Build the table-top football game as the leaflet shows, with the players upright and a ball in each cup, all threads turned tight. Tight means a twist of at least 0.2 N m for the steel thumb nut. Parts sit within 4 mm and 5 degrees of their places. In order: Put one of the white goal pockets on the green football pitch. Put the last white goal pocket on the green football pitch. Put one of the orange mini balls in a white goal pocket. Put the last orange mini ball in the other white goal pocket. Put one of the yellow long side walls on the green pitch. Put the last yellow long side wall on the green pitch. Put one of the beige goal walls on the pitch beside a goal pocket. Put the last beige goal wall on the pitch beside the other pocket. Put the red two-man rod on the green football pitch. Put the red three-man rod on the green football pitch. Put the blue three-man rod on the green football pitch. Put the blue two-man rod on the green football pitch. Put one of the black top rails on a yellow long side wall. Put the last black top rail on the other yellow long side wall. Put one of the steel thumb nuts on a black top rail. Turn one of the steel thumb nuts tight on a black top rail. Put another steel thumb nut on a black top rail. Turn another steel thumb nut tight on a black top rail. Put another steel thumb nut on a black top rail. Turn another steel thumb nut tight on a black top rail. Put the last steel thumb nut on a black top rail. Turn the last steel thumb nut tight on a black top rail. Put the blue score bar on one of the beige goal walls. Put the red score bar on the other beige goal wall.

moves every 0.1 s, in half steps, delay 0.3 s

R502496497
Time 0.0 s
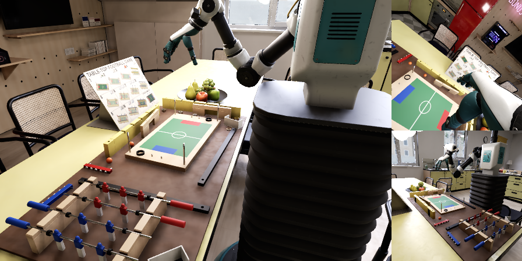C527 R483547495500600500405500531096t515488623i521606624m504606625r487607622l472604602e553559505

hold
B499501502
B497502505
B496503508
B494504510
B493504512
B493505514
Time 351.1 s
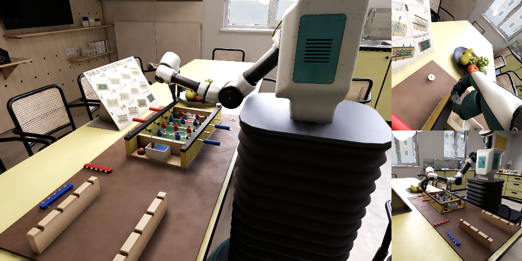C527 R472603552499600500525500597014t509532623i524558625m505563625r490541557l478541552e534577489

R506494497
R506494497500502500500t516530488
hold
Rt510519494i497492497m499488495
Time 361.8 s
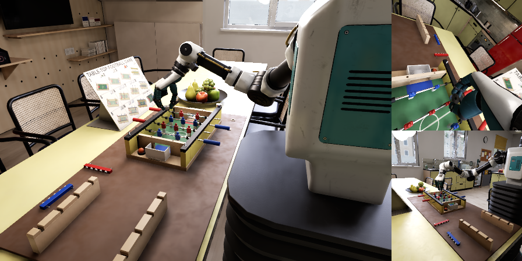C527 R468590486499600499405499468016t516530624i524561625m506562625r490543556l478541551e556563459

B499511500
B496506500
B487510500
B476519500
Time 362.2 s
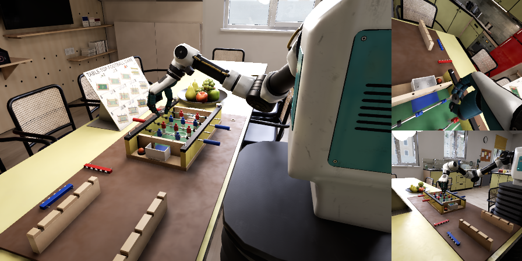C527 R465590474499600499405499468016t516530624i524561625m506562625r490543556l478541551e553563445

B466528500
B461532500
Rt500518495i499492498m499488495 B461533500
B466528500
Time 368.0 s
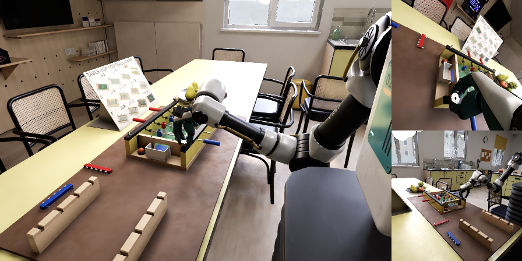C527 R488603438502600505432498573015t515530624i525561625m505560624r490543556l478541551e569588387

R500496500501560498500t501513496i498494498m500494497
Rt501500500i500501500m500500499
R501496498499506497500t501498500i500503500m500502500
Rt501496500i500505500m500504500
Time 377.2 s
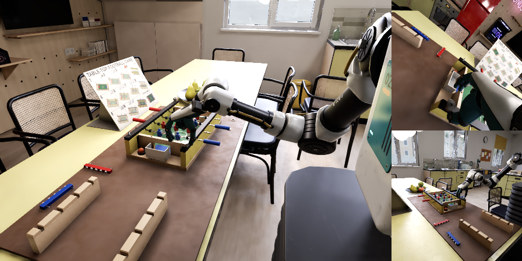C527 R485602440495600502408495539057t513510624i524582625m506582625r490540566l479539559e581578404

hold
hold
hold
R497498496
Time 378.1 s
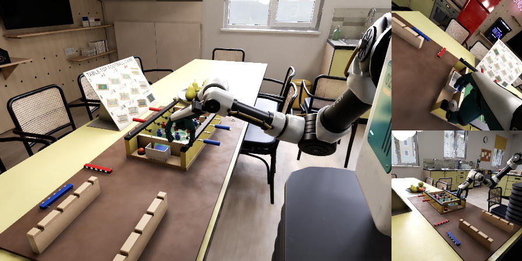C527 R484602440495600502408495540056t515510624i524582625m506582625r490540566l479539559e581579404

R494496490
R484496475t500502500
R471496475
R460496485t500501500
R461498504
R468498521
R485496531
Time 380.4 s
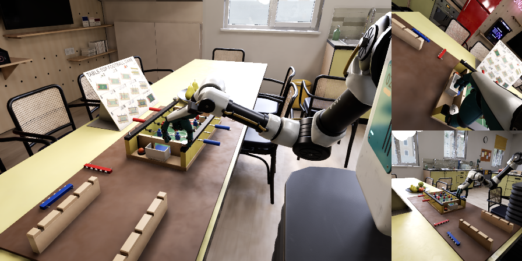C527 R482602439495600502408495539063t514504624i524582625m506582625r490540566l479539559e576581401

R494496527t497509500
R505496528t495507500
R516496525t492504499
R525498516t492500499
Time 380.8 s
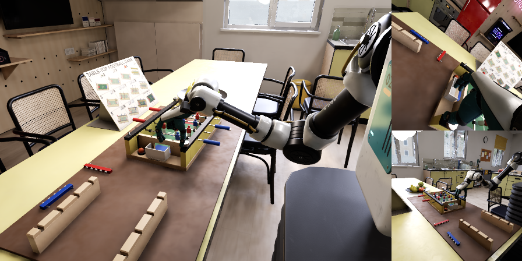C527 R476602440495600502408495540059t520508625i524582625m506582625r490540566l479539559e570582399

R528498504t495498500
R526498494t497495500
R523496483t499494500
R516498475t501493500
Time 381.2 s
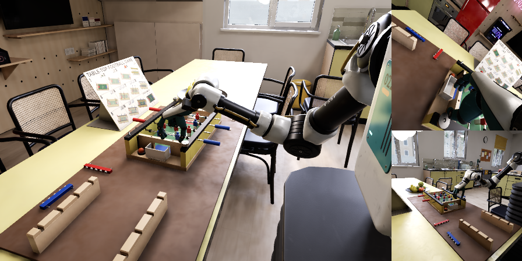C527 R478602445495600502408495540049t515518624i524582625m506582625r490540566l479539559e573579403

R508496470t503492501
R496496470t506493501
R486496472t509496501
R477496480t510500501
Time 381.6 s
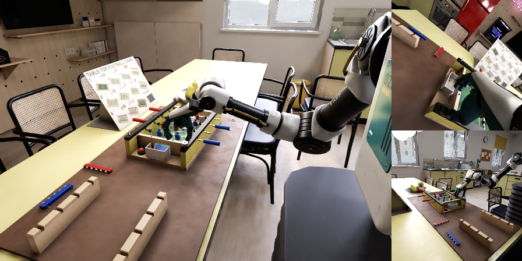C527 R483602443495600502408495539052t508515623i524582625m506582625r490540566l479539559e579578405

R472496489t509504501
R471496502t506507501
R475498511t502507500
R485496519t499507500
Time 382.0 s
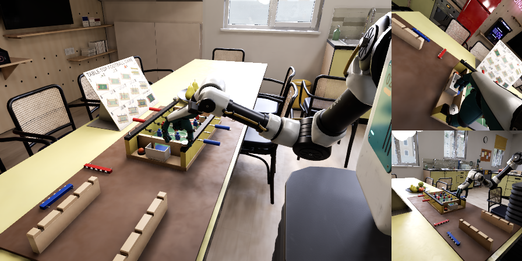C527 R481602439496600502408495539063t514503624i524582625m506582625r490540566l479539559e576581401

R495496522t497505500
R507496524t495503500
R515496522t493502499
R524498515t494499499
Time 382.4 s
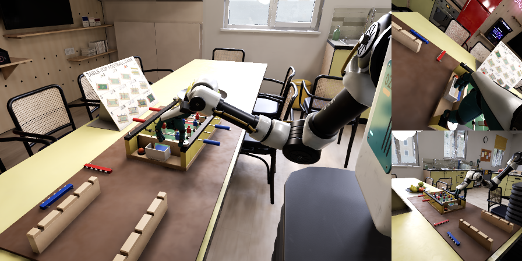C527 R476602440495600502408495540056t521511625i524582625m506582625r490540566l479539559e570582399

R528498504t493496500
R529498493t494493500
R526498482t496491500
R522498473t499489500
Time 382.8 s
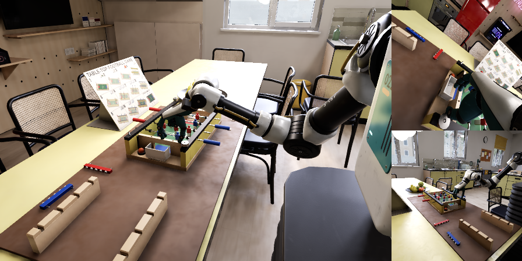C527 R478602445495600502408495540048t518518624i524582625m506582625r490540566l479539559e572579403

R518496467t502490501
R512496470t505492501
R506498481t505497501
Rt503502500
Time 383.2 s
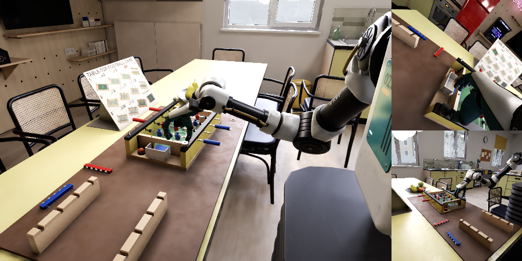C527 R483602443495600502408495540053t509514623i524582625m506582625r490540566l479539559e579578405

R499498497t502504500
Rt501504500
R501496498500494500500t500505500i500498500m500498500
R504496493500472500500t500505500i500497500
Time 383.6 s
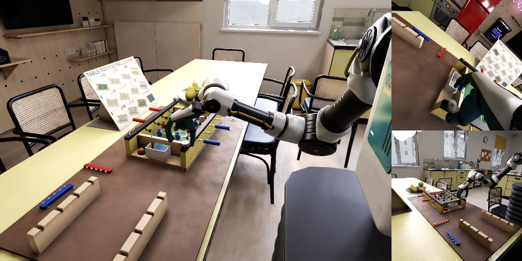C527 R485602439495600502408495540060t514507625i524582625m506582625r490540566l479539559e582579404

R506496490501446498500t501510500i500494500m500495500r500500497l501501498
R509496489500422496500t501515498i499493499m500493499
R508496490499410497500t500510499i499495500m500495500r500500497l501500497
R506496494499406497500t500511498i500496500m500496499r500500497l500500498
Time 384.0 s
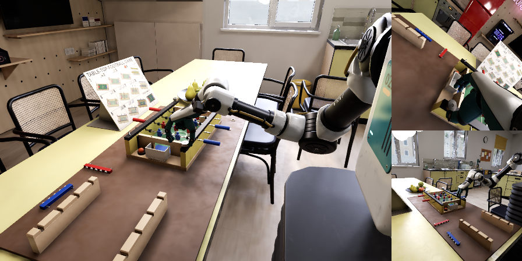C527 R485602439495600501406495533053t515512624i524580625m506581625r490540566l479539559e583577406

R505496496501404498500t499504499i500500501m500500499r500500497l500500498
R506496497501402498500t499506499i500499500m500499500r500500497l500500498
R505496498500404500500t499501500i500501500m500501501r500500497l500501498
R505496498501414498500t499504499i500499499m500499500l500501498
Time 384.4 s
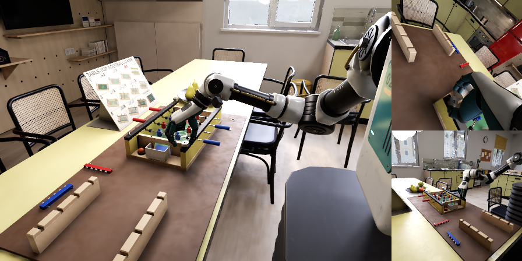C527 R487603438498600500403498475036t517522624i523574625m506575624r490540562l479540556e582568415

R504498497501430498500t500504500i500497500m500498500r500501497l500501498
R504498497501458498500t500511498i500490499m500490499l500501498
R502496497t500511498m500491499l500501498
Rt500512497i500491498m500491498r499501499
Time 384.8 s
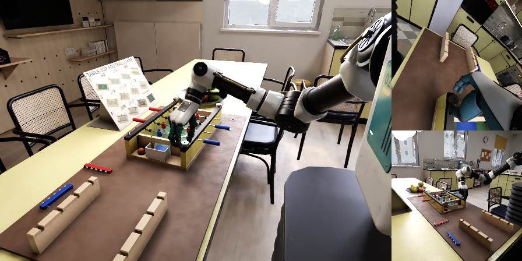C527 R488603438499600500437499422033t516526623i523573625m506574624r490540559l479540554e566566415

Rt501512497i499493499m500494499
Rt501512497m500494499r499502499
R498496495500506500500t501513496i499494499
R499496497500528500500t501515496i499493499m500494499
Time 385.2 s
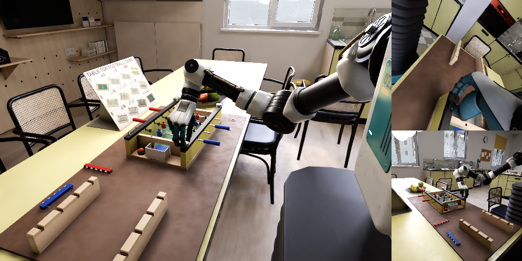C527 R488603438500600500453500412019t516531623i523565624m506565623r490541556l478542551e559566414

R499496497500556500500
R501496498500578500500t502516495i499493498m500494498
R499498497500590500500
R499498497502594501500
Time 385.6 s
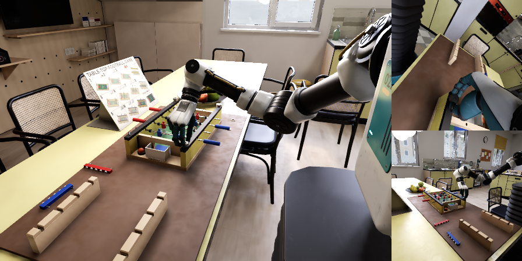C527 R488603438500600500447500415018t515530623i523563625m506563624r490543556l478542551e561566414

R499498497502594501500
R499498497501594503500
R499498497499594502500
R499498497500596500500
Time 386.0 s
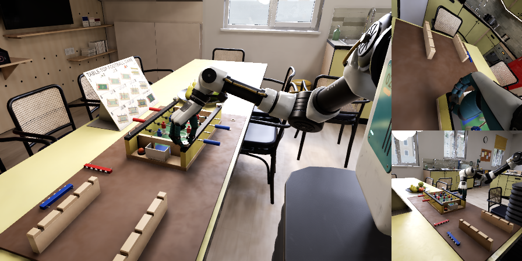C527 R488603438501600500409501459017t516530623i523563625m506563624r490543556l478542551e580567416

R499498497500596500500
R499496497500596500500
R498496499501594498500
R498498499501594498500
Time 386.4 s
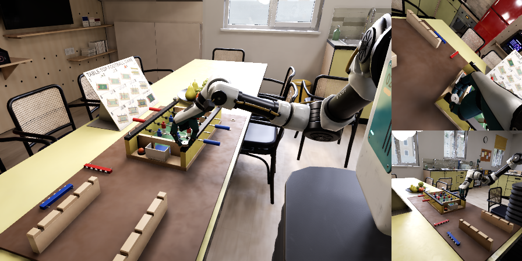C527 R488603438500600500403500524017t515531623i523563625m506563624r490543556l478542551e586574409

R499498497501596498500
R499496497499596497500
R498496499499592497500
R501498498499584497500t504513496i499495498m500495498
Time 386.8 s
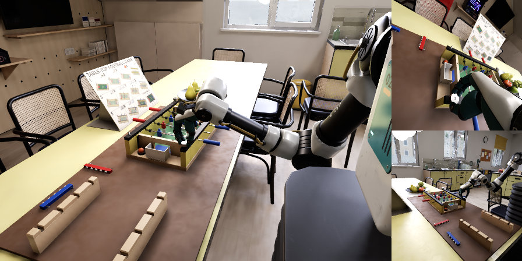C527 R488603438499600500438499579017t515530623i523563625m506563624r490543556l478542551e572587391

R501496498501566498500t505515496i499494499m499494498
R501496498501540498500t506516495i499494498
Rt507516495m500493498
Ri498493498m500494498
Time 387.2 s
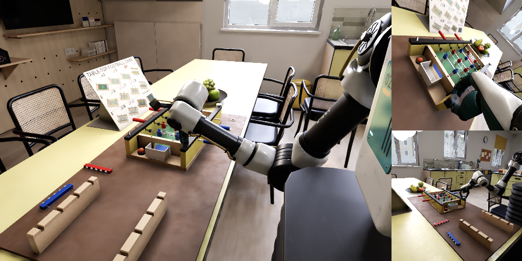C527 R488603438499600500490500600017t513531623i524562625m506564624r490543556l478542551e554589379

hold
hold
Rt503508498i500496499m500498499
Rt499500500i501500500m500501500
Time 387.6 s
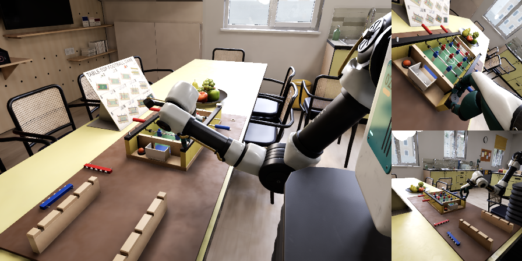C527 R488603438500600501514499599017t513531623i524563625m506563624r490543556l478542551e549587377

Rt500498500i500502500m500503500
Rt500496500i500504500m500505500
Ri500504500
hold
Rt501498500i500502500m500502500r500499504l500499503
Rt502498501m500502501
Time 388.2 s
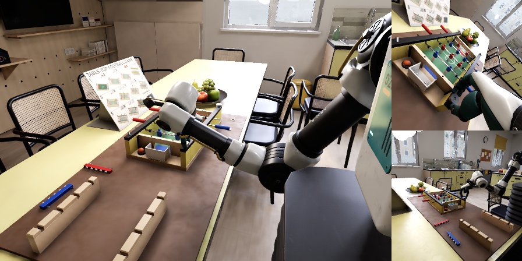C527 R488603438500600501514499599024t512527623i524566625m506566624r490543556l478542551e549587377

R502496497500486500500i500501500r500498507l501498506
R502496497500462500500t502499501i500501500l500499503
R502496497500438500500r500501503l500500503
R502496497500424500500r500500502l500500502
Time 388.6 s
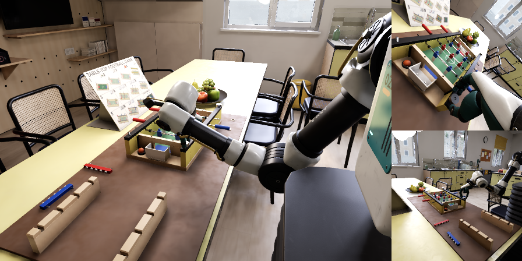C527 R488603438500600500514500599028t513525624i524568625m506569625r490542559l478541553e549587377

R503496499500422500500r500500502
R501496498500430500500t500502500i500499500m500499500r500499503l501499502
R499498497499450502500t500506500i500495500m500495500r500499502
R499498497499476502500
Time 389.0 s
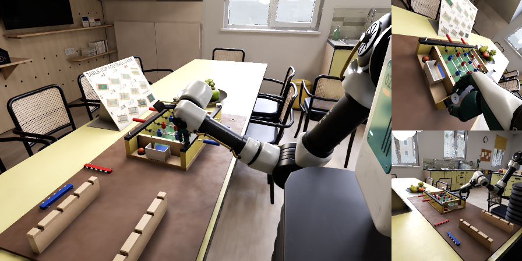C527 R488603438501600500470500596030t515524625i524569625m506570625r490541564l478540558e558589381

Rt500505500i500495500m500495500
Rt500500499i500495500m500495500
Ri500495500m500495500
R501496498t501509498i499497499m500497499r500500499
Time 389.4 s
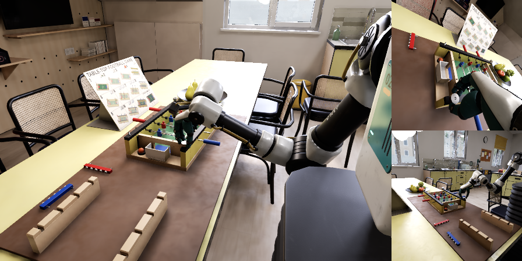C527 R488603438500600500444500583022t515528625i524565625m506565625r490540566l479539559e569588388

Rt502522494i498493497m500493496r500500497l500501498
Rt504532488i497488495m500488493l501500497
R501496498500508500500t504533487i498485495m499486493r500500497l501501497
R500496500500520500500i498484494r500500497l501501498
R498496499500534500500r500500497l501500498
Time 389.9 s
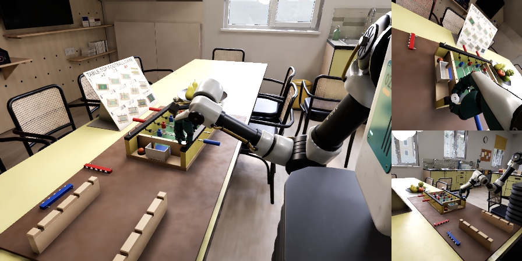C527 R488603438500600500444500583018t515529624i524563625m506563625r490540565l478539559e569588388

R498496499500542500500r500500497l500500498
R500496500501548498500t507531487r500500497l500500498
R501496498501548498500
R501496498503548499500t510532486i497487495m500486493r500501497l500501498
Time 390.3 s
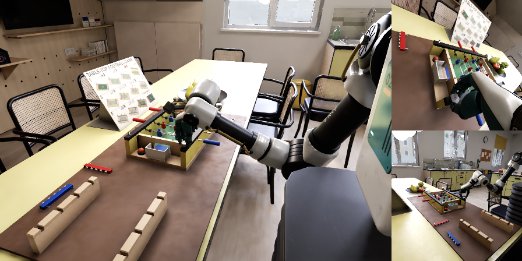C527 R488603438500600499459500591015t512531624i525561625m505562625r490540561l479540555e566589386

R503496499502548501500
R503494499500544500500
R504496500500540500500t508530487m500483492r500501499l500501499
R504494500501528498500
